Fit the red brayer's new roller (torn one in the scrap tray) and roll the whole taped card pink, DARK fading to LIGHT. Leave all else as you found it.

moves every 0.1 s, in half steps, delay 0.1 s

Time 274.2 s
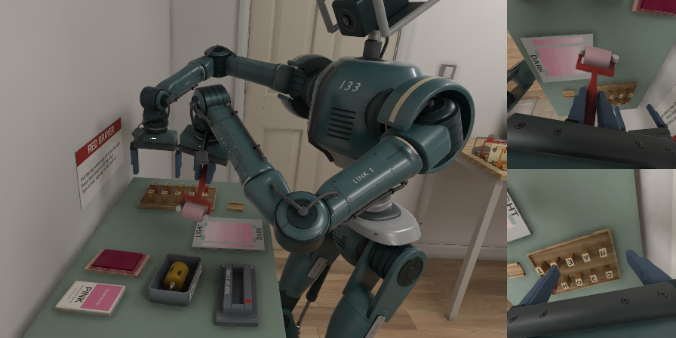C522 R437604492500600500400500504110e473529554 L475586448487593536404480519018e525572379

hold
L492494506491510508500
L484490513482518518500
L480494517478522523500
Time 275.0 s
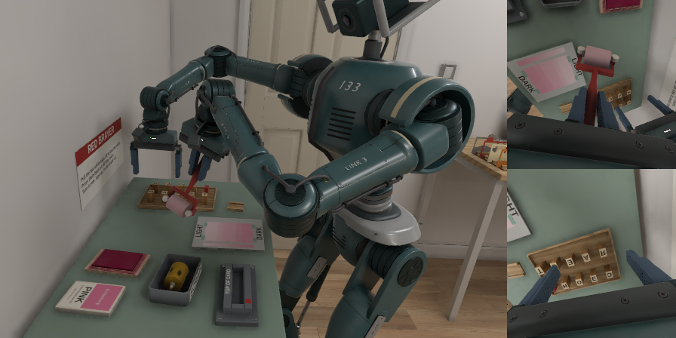C522 R437604492500600500400500504110e473529554 L470586451475595521415469542018e520566383

L478514510478522523500
L478514507478522523500
L478516507479522522500
L478518505479522522500
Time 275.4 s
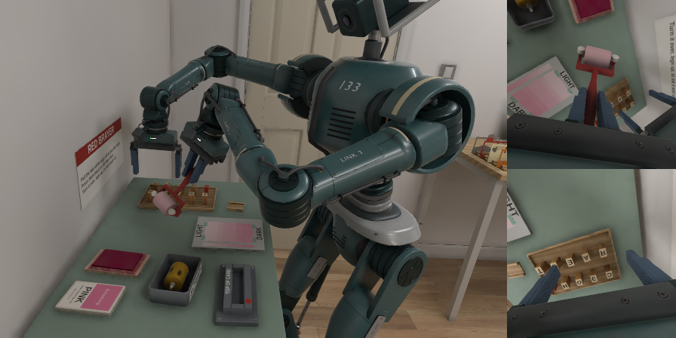C522 R437604492500600500400500504110e473529554 L466589453463592510429464560018e518563385

L476518503479522524500
L475518502479522524500
L473518501478522523500
L472516499479522522500
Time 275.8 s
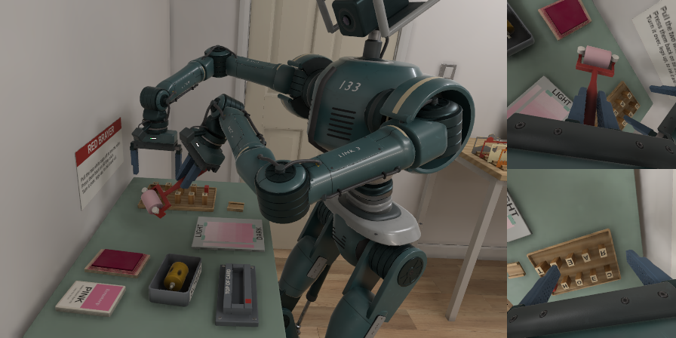C522 R437604492500600500400500504110e473529554 L461593454449586503446465576018e517562385

L472518499479522522500
L471520497478522523500
L471524497478522523500
L467530495478522523500
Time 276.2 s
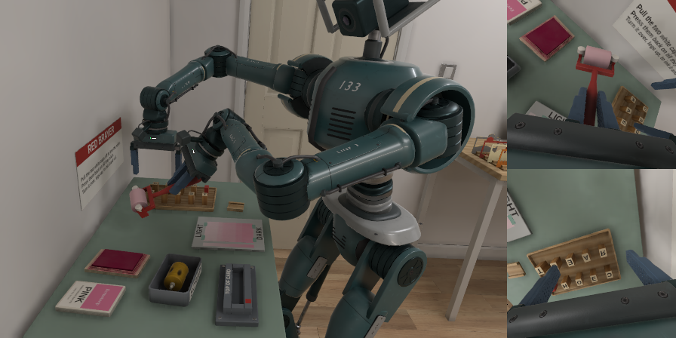C522 R437604492500600500400500504110e473529554 L454597454436577499465472589018e517560385

L465536494479522522500
L467536493479522522500
L465536491478522523500
L462536492479522524500
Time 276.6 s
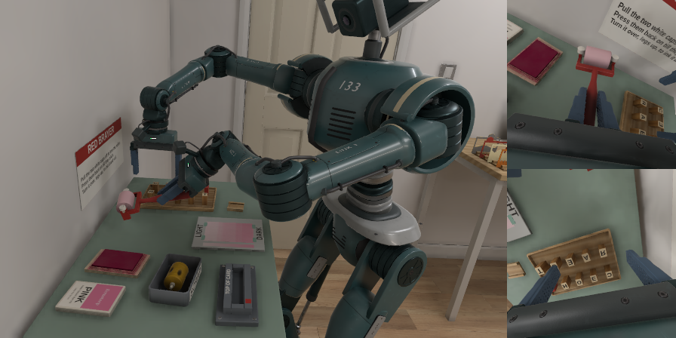C522 R437604492500600500400500504110e473529554 L447604453424565499484483597018e517561385

L462534492481520523500
L470526492483516517500
L478518495487514512500
L488508498494508508500
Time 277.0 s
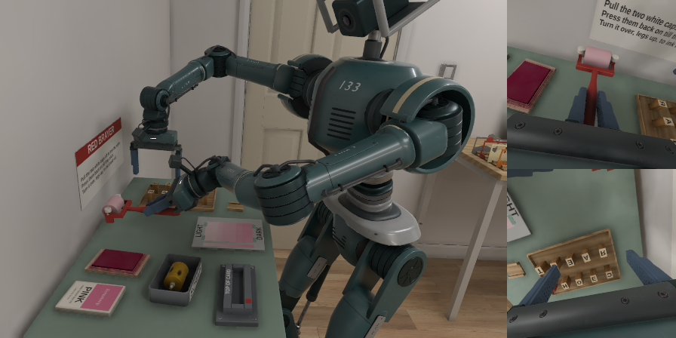C522 R437604492500600500400500504110e473529554 L440612451415553502500497600018e518563385

hold
hold
hold
hold
L502514501
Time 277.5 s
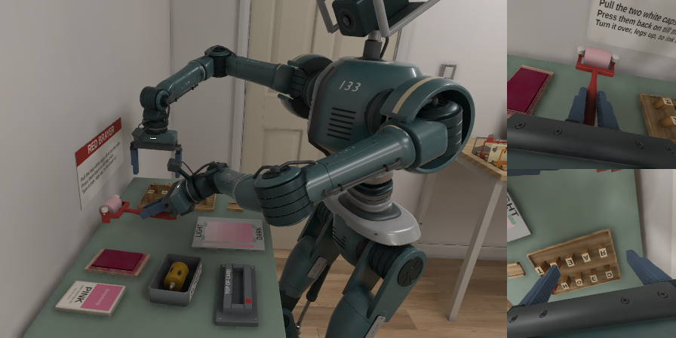C522 R437604492500600500400500504110e473529554 L438613451414550503504500600018e518564385

L502530501
L503546500500500503500
L500548500
L500538500
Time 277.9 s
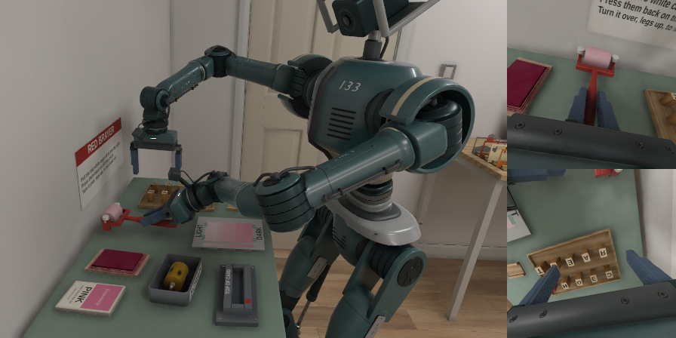C522 R437604492500600500400500504110e473529554 L439621451413549503504500600018e519569387

L500520500
L501508498
L500502500500500500526
hold
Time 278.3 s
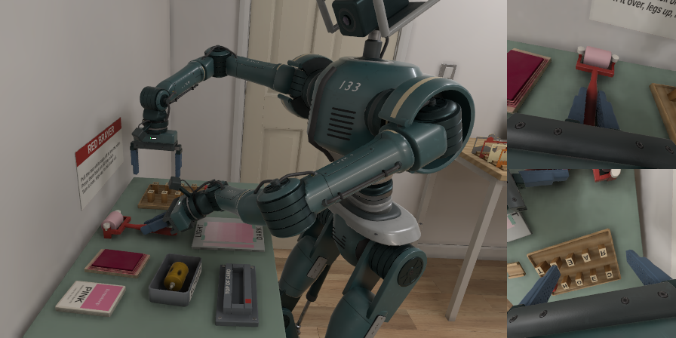C522 R437604492500600500400500504110e473529554 L439624451413549503504500600019e520570388

hold
hold
hold
hold
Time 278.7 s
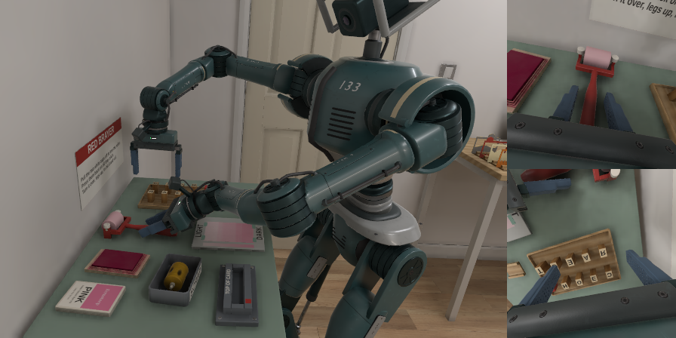C522 R437604492500600500400500504110e473529554 L438624451413549503504500600044e520570388

L500498500
L501482498
L502462494500498500540
L508444478500498500540
L517436459498500499540
